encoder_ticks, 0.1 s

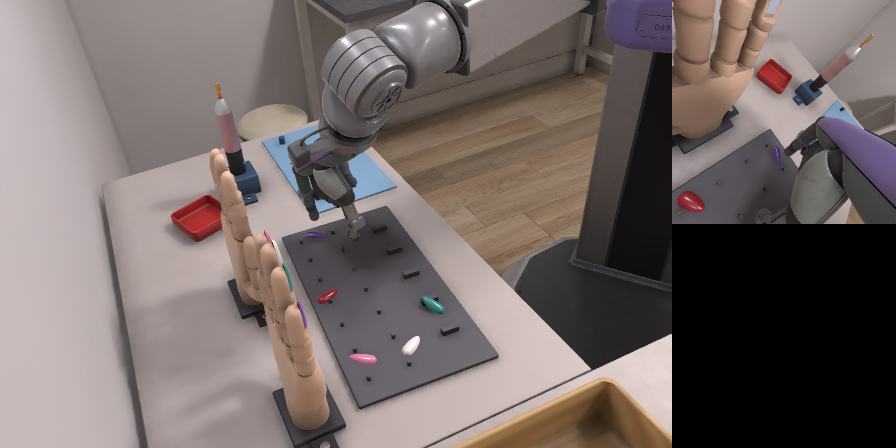R joints 22 85 181 -27 -84 90, 648 -326 853, 6 17 -98, -34 -93 -18, 43, tips 15 5 121, 15 90 122, 6 36 87, -9 32 78, -19 32 71. Torso joints 630. Base. Camera 1126 35 1312, -64 -47 -61, -52 85 -11
2303,3013,181,1741,1088,3073,43,15,5,121,15,90,122,6,36,87,-9,32,78,-19,32,71,630,0,0,2048

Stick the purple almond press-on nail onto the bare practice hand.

2304,3008,182,1741,1092,3075,43,15,5,121,15,89,121,6,37,87,-9,32,78,-18,32,71,630,0,0,2048
